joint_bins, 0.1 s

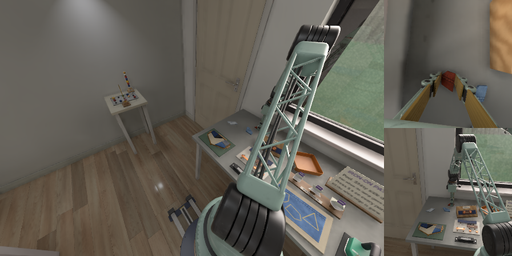R joints 69 58 83 0 38 -71, 357 -842 25, 0 0 -100, -4 100 0, 45. Torso joints 173. Base. Camera 47 161 808, 59 -43 -68, -59 -80 0

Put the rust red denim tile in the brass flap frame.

128 128 128 128 128 128 63 128 128 128 128
